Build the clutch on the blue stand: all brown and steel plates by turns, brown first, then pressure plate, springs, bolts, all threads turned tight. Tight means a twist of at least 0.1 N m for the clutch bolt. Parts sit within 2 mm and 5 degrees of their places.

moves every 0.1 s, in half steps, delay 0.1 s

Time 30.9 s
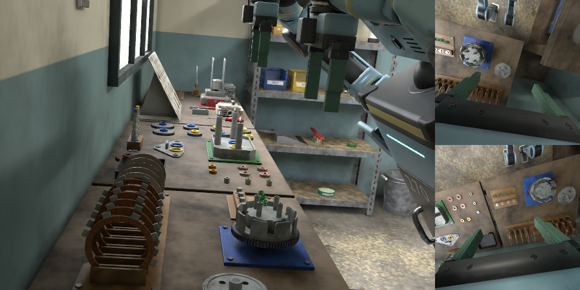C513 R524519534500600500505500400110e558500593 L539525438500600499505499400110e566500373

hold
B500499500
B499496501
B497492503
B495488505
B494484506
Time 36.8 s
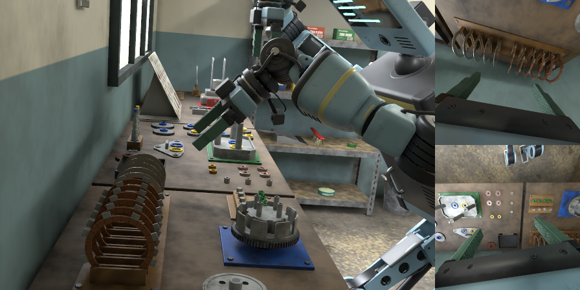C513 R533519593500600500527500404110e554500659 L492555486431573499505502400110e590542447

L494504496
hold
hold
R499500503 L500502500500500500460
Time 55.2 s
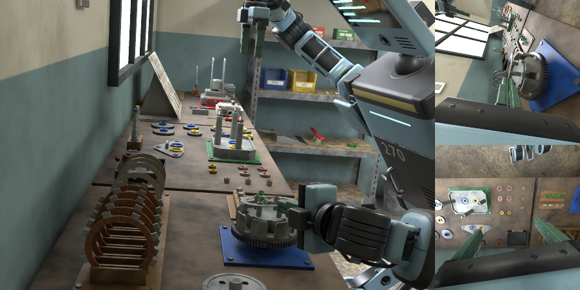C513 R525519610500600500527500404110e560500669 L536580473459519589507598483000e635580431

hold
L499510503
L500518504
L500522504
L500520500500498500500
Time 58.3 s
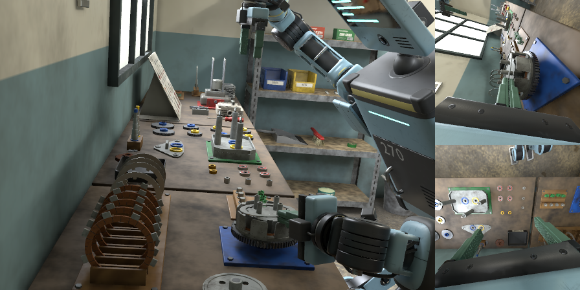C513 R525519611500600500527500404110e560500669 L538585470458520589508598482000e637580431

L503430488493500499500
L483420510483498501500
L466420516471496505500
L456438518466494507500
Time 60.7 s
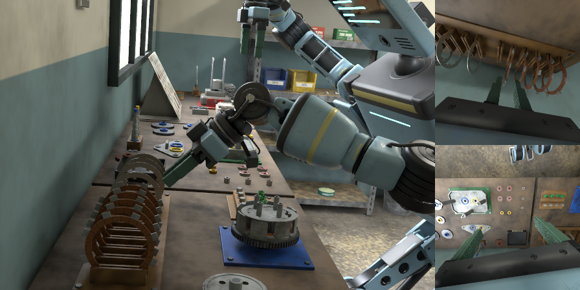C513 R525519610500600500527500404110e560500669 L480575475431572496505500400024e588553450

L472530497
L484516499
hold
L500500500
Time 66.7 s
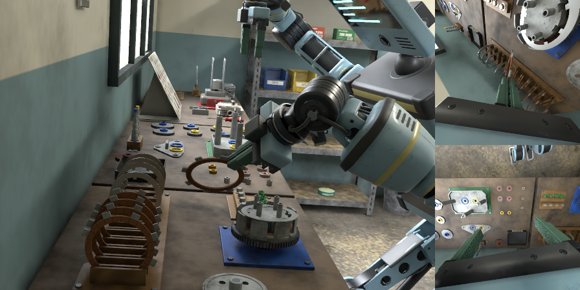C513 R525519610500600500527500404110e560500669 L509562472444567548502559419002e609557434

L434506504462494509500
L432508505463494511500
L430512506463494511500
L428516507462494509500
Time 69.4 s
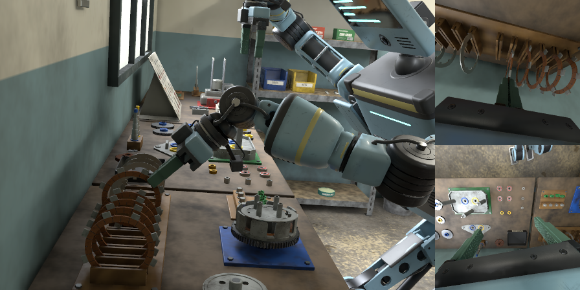C513 R525519611500600500527500404110e560500669 L474575474430571495505498400002e585552455

L499500498
L499494498
hold
hold
L500502500
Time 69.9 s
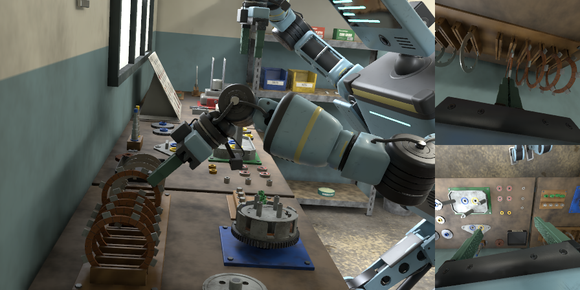C513 R525519610500600500527500404110e560500669 L474575474431572495505498400002e584551455

L500506500
L500510500
L500508500
hold
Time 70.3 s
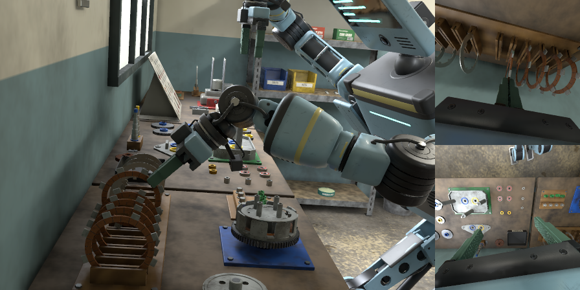C513 R525519610500600500527500404110e560500669 L474575474431572495505498400002e584552455

hold
L498500501
L499494503
hold
hold
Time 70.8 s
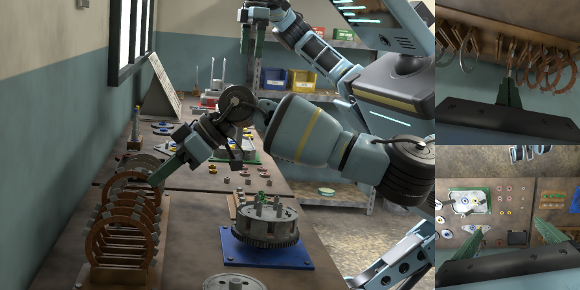C513 R525519610500600500527500404110e560500669 L474575475431572495505498400002e584552455

L500504500
L500508500
L500508500
L500508500
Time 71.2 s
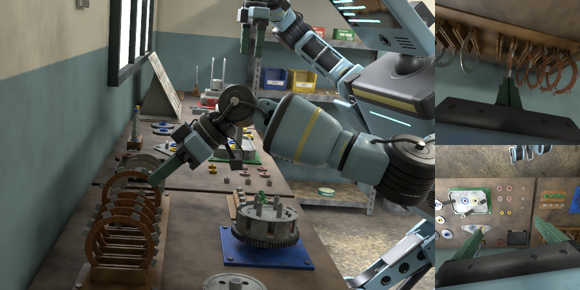C513 R525519610500600500527500404110e560500669 L474575475431572495505498400002e584552455

hold
hold
L498500496
L499494494
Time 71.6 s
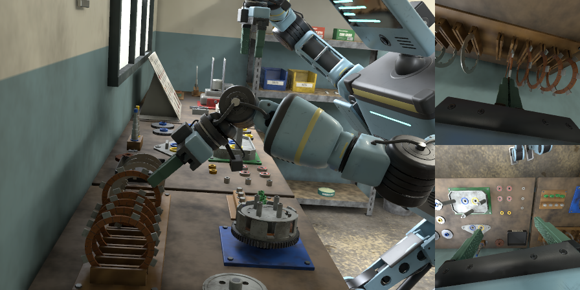C513 R525519610500600500527500404110e560500669 L474575475430571495505498400002e584552455

hold
hold
L500502500
L500508500
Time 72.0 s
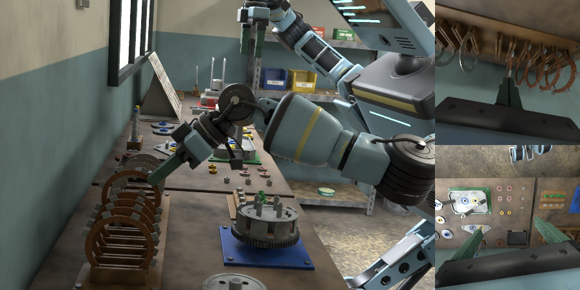C513 R525519610500600500527500404110e560500669 L474575474431572495505498400002e584552455

L500510500
L500508500
hold
hold
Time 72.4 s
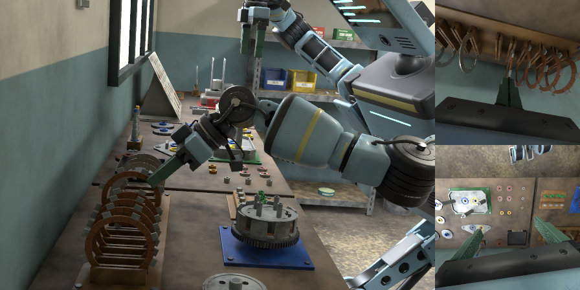C513 R525519610500600500527500404110e560500669 L474575474430572495505498400002e584552455

L499500503
L499494507
hold
hold
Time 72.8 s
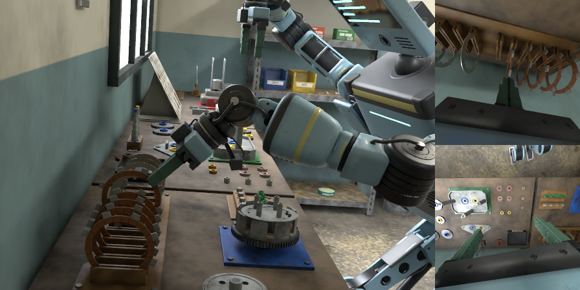C513 R525519610500600500527500404110e560500669 L474575475431572495505498400002e584552455

L500504500
L499508498
L500508500
L502508499
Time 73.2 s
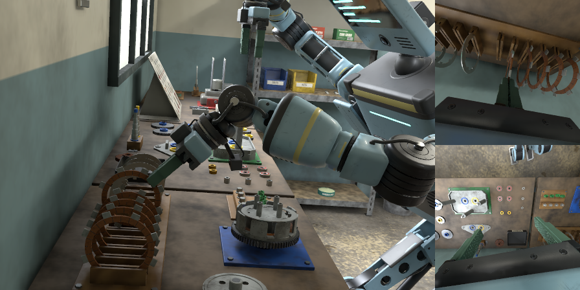C513 R525519610500600500527500404110e560500669 L474575475431572495505498400002e584552456

hold
hold
L499508498
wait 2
L499506498
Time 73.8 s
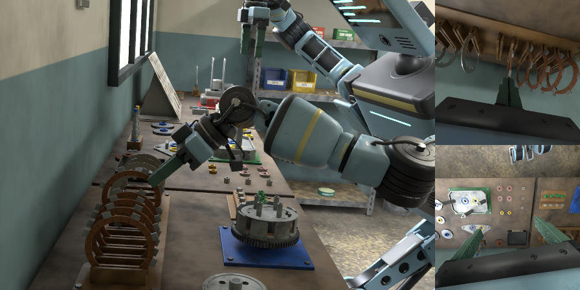C513 R525519611500600500527500404110e560500669 L474575475430571495505498400002e584552455

L499504498
hold
L501502497
L500504496
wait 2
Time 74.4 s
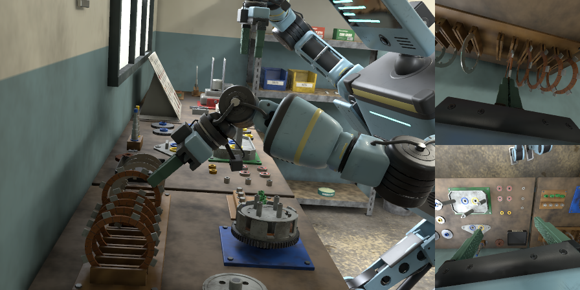C513 R525519611500600500527500404110e560500669 L474575475430572495505498400002e584552455

L500504496
hold
hold
L500508500e499494498
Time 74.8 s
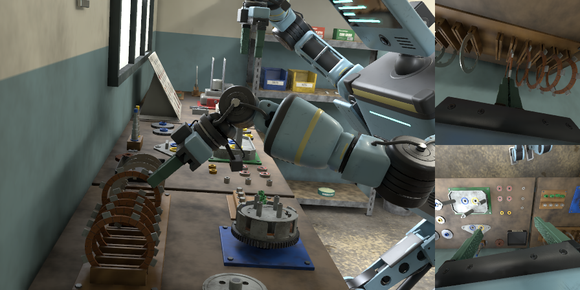C513 R525519611500600500527500404110e560500669 L474575474430572495505498400002e584552455

L500510500
hold
L499512498
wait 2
L498506501
L498498501
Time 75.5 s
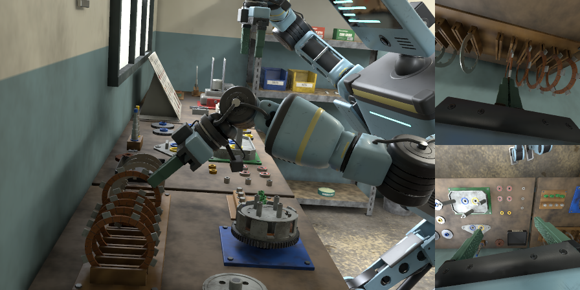C513 R525519611500600500527500404110e560500669 L474575474430571495505498400002e585552454

hold
hold
L500500500
hold
L499502498
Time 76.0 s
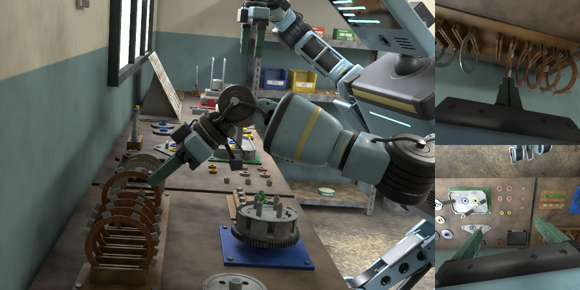C513 R525519610500600500527500404110e560500669 L474575474431572495505498400002e584551455

hold
L501502497
hold
L501500497
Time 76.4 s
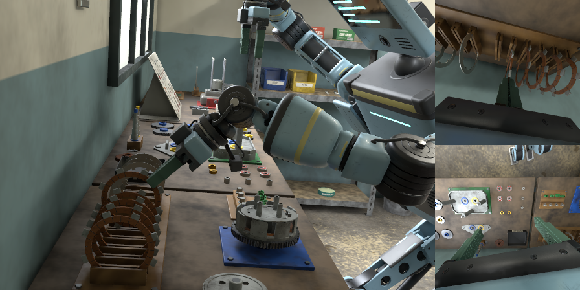C513 R525519610500600500527500404110e560500669 L474575474431572495505498400002e584551455

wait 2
L501502497
L500504500
hold
L499504503
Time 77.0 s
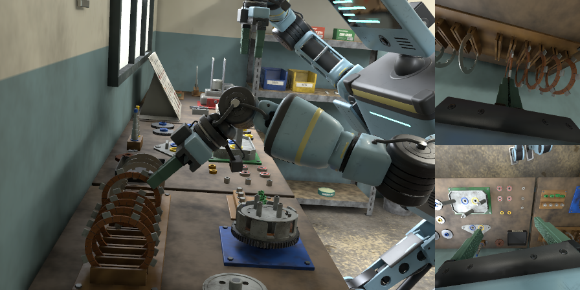C513 R525519610500600500527500404110e560500669 L474576474431572495505498400002e585552455

hold
hold
L501500502
hold
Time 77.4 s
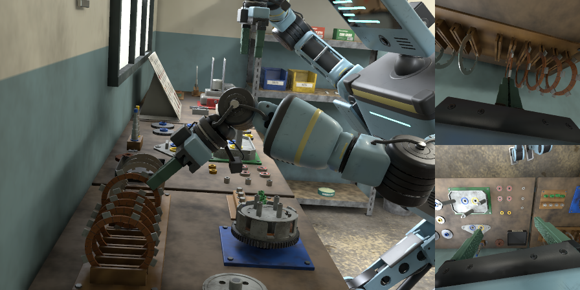C513 R525519610500600500527500404110e560500669 L474576474431572495505498400002e584552455

hold
L500516500
L500528500
L500530500
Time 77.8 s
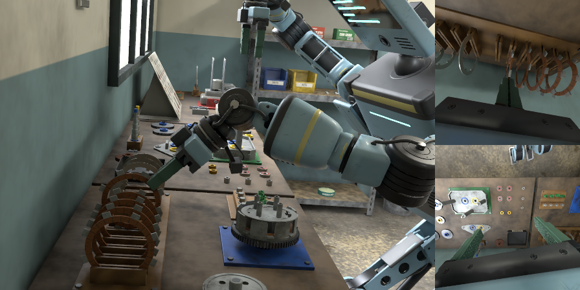C513 R525519610500600500527500404110e560500669 L474577474431572495505498400002e584552455

L500518500
L500510500
L500504500500500500522
hold
